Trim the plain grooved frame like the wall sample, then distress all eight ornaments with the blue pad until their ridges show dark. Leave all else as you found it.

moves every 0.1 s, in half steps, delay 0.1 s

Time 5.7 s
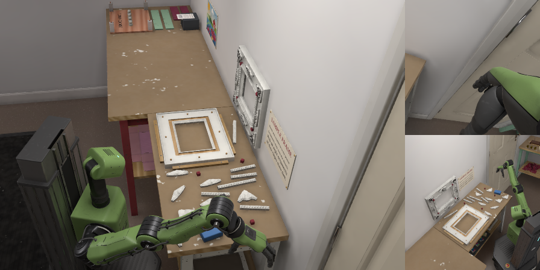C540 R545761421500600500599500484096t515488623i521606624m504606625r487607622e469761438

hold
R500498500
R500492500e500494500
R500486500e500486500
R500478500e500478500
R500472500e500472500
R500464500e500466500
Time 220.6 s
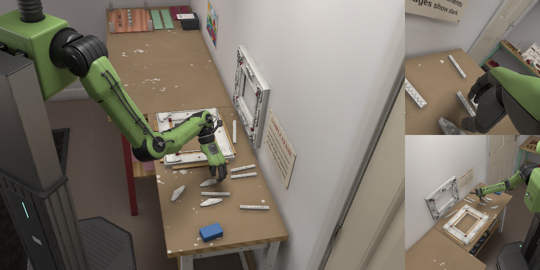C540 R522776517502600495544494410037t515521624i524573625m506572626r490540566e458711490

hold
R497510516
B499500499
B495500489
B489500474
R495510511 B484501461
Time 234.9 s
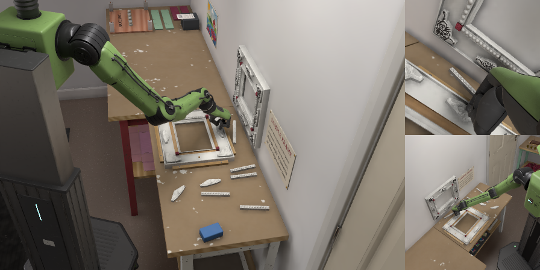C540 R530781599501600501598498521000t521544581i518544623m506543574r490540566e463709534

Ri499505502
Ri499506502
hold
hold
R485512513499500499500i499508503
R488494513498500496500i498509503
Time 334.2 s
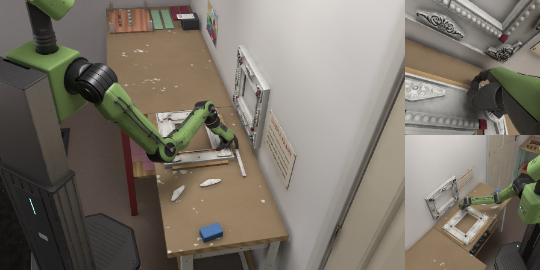C540 R531788573491600501598509480000t533578594i528610621m505540564r490538558e466740517

R490480528497502496500
R489472526
R488482523497500496500
hold
hold
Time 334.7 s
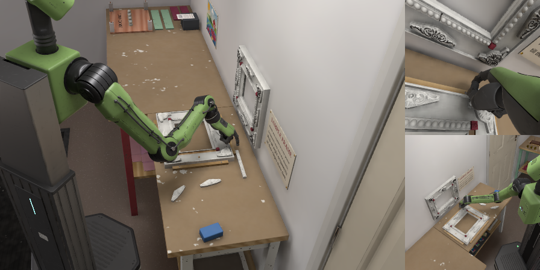C540 R531781573493600501598507480000t533578594i528610621m505540564r490538558e467739516

hold
R489500526
R489490526496502498500
R489492526
hold
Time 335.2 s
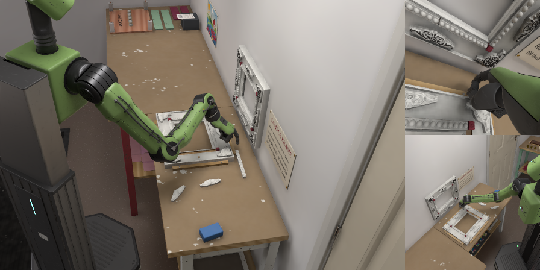C540 R531779573493600500598507479000t533578594i528610621m505540564r490538558e468738517

hold
R491510527499500497500
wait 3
Rt499493509i498499501
Rt497474523i494498502m500501503r500500502
Rt491437532i492497502m501502507r500501504
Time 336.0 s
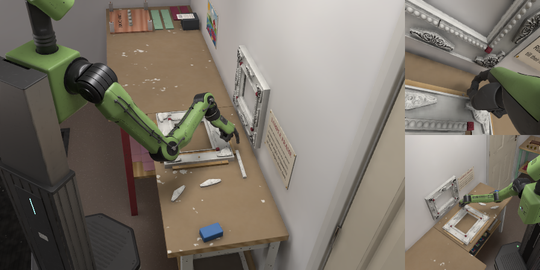C540 R531778573493600500598507479000t533575598i527610622m505540564r490538558e468738516

Rt486429523i490495502m501501507r500502506
Rt486436508i493497501m501501506r500502506
Rt490465498i495498500m500502505r500502504
Rt495481496m500502503
Ri499500500
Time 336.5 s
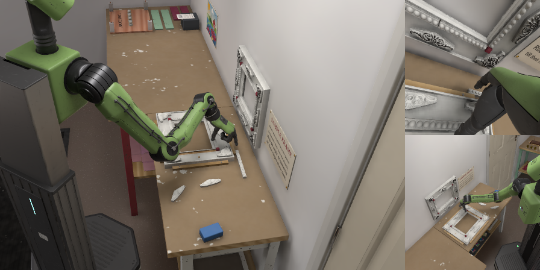C540 R531778573493600500598507479065t517494625i516605624m506543573r490540566e468738516

hold
Rt499498499
Rt499501500i500499500
R490502528498500499500t500514501i500491502
R491488531496496498500t500516500i500489502
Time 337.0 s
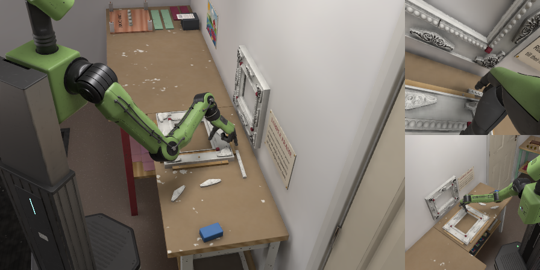C540 R531778573493600500598507479070t515489623i515605624m506544574r490540566e468738517

R494476546497488496500t500515496i500484497
R499470567500480496500t500512489i500487493
R502476587500472496500t501512484i500488487
R506488598500466496500t501510486i501489485
R501502584500472496500t501512492i501489490
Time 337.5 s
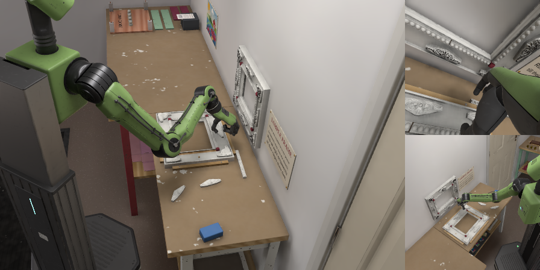C540 R534770582495600499600505496035t516513612i515583616m506544574r490540566e470736524

R494506555t500510497i501490495
R489508535t501511499i501491499
hold
Ri501495500
Rt499494500i500498499 B499500497
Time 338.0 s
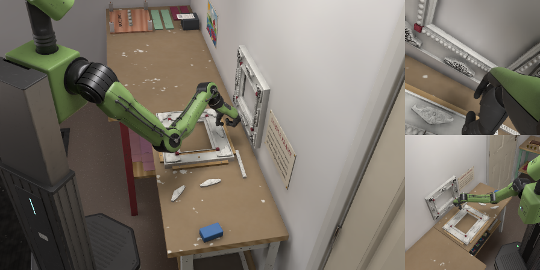C540 R535770587496600499600504506013t517528606i517568608m506544574r490540566e469736526

Rt499494500i500499500 B495500487
Rt500500501i500499500 B490500469
R486508522t500503500 B485501451
R489506519t500504500 B482501439
Rt500501499i500497499 B480502435
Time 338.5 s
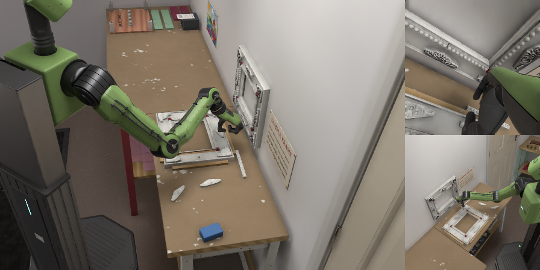C540 R539770566496600499600504495014t517526607i517566608m506544574r490540566e467736509

Ri500499500 B480502439
Rt500501499i500498499 B483502450
R493508533t501501500i500501500 B488502468
B495502486
R503514527
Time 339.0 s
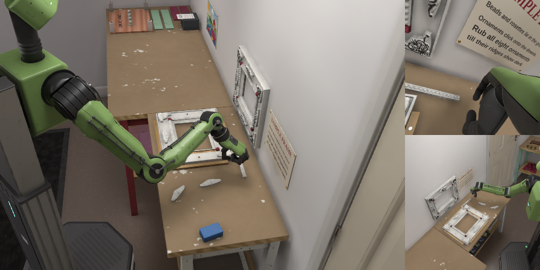C540 R539770528497600500597503477011t517528606i518565607m506544574r490540566e460736488

hold
hold
hold
hold
hold
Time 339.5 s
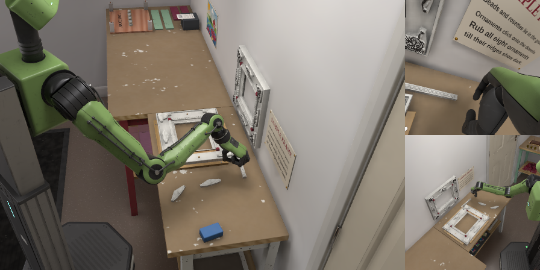C540 R540770528496600500597504477012t518528606i518566607m506544574r490540566e460736488

hold
hold
hold
hold
R508506551498486498500 B500500500
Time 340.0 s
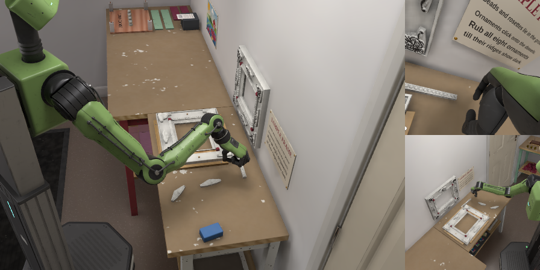C540 R540770528496600500597504477012t518528606i518566607m506544574r490540566e460736488

R519504579497470495500
R528508595497462493500
R531518594498462491500
R527546583497466493500
R519568569497472495500
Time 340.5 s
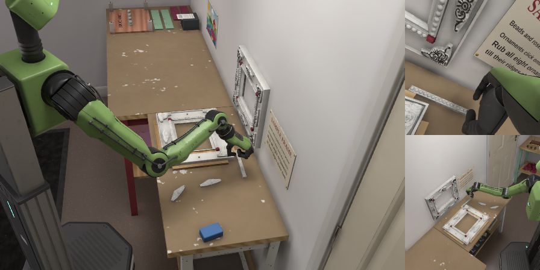C540 R548773543501600498600499507012t518528606i518566607m506544574r490540566e462734499

R507556548496484497500
hold
R493508523
hold
R494512521
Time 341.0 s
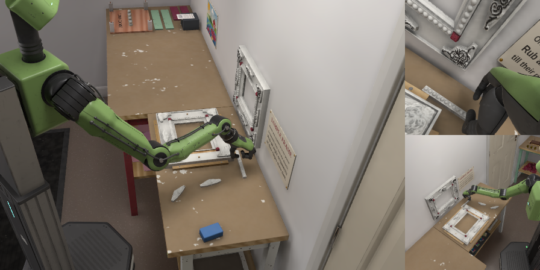C540 R550779546501600497599499515012t518528606i518566607m506544574r490540566e462734503

R499540516500504498500
R502564513502504498500
R499556514
hold
R494508521
